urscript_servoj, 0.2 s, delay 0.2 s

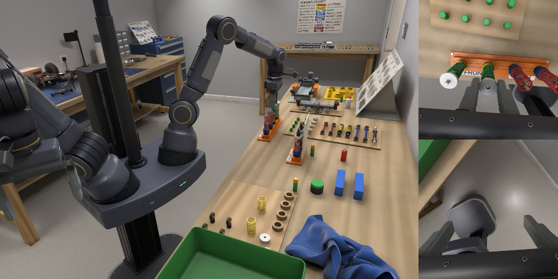R joints -26 -12 -34 100 -26 87 16, 310 -378 255, 0 1 -100, -39 -92 -1, 110. L joints 39 15 -38 85 5 64 -59, 195 638 122, 0 0 -100, 30 -95 0, 27. Torso joints 504. Base. Camera 854 -449 589, -64 62 -45, 72 69 -7
servoj([-0.4599, -0.2031, -0.6014, 1.7513, -0.4541, 1.5127, 0.2778]) # right
rq_move(0) # right
servoj([0.6848, 0.2638, -0.6701, 1.4749, 0.0827, 1.1204, -1.0234]) # left
rq_move(193) # left
set_torso([0.504])
set_base([0.000, 0.000, 0.0000])

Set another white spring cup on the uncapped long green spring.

servoj([0.6937, 0.2775, -0.6665, 1.4910, 0.0929, 1.0914, -1.0311]) # left
rq_move(206) # left
set_base([0.000, 0.000, 0.0002])
